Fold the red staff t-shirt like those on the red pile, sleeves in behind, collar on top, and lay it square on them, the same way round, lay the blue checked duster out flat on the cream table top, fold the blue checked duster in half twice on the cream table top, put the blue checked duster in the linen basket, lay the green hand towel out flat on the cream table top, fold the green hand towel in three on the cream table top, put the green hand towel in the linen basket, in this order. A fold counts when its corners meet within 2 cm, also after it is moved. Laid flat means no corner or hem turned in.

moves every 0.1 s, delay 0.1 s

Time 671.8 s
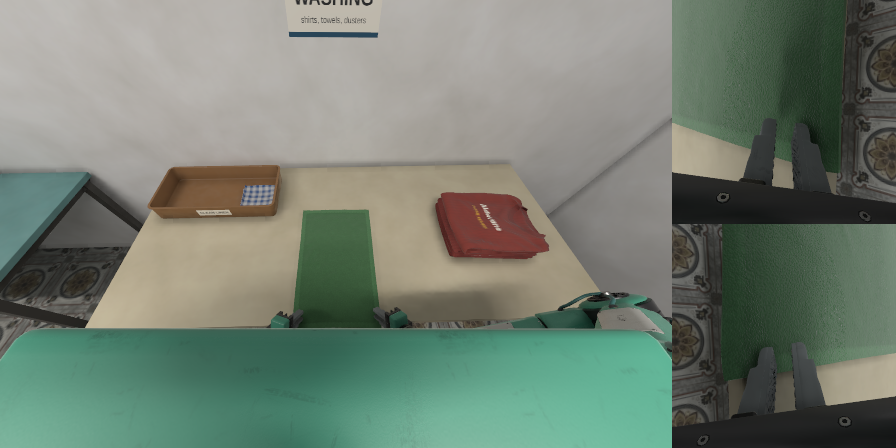C554 R536698301456566561486428568014e639613276 L474697299537566565492572431014e371626241 E500555

hold
hold
hold
R501496496 L500496496
R502491493500500500500 L499491492500501500500
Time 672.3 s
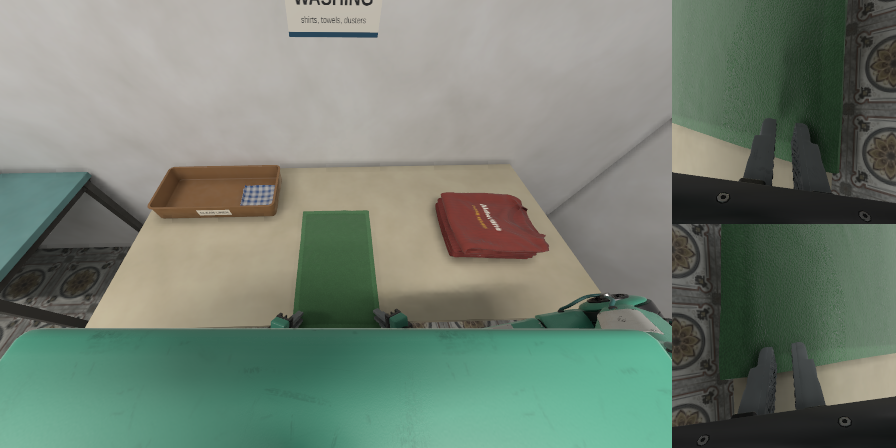C554 R536698300456566561486428568014e639613275 L474697298537566565492572432014e370626240 E500555

R504491487505500501500 L497491485505501500500
R506493480511500501500 L494494478511500500500
R508496476514500500500 L494498473514500500500
R508500476515500500500e498510482 L494501472515500501500
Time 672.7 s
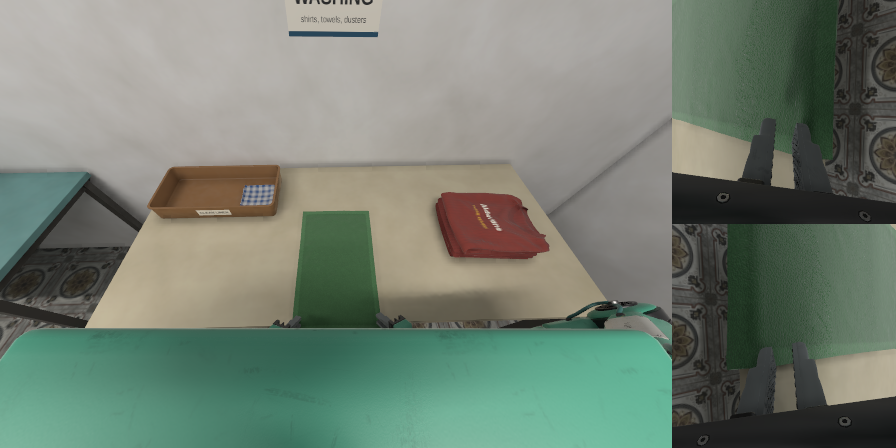C555 R538694294456561566486423562016e641614270 L473694292538561570492577437016e369624234 E500555

R506505480515500501500e493513487 L496505478515500501500
R503509486515500501500 L498509485515500500500
R501512490514500501500 L500512489514500500500
R500512491513500500500 L501512491513500501500
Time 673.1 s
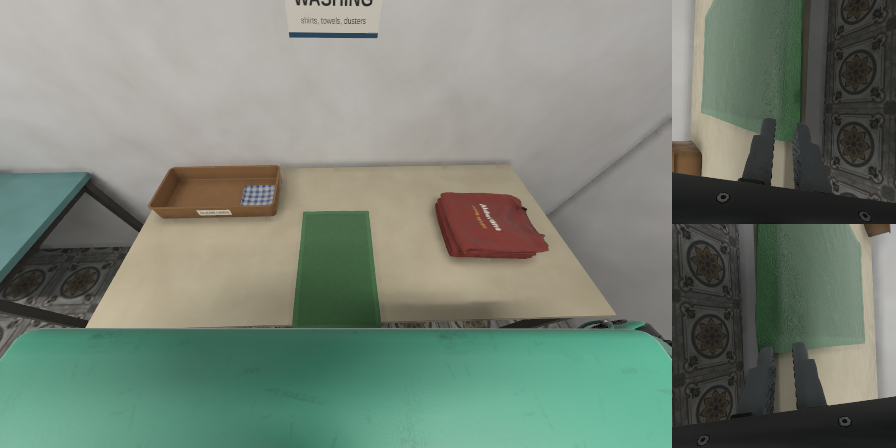C554 R540696287456544578487411544016e639619264 L471696284537545581491589455016e371625225 E500555

R500509492510500500500 L501509493511500501500
R500506494507500500500 L500506494508500500500
R500503497504500500500 L500503497
hold
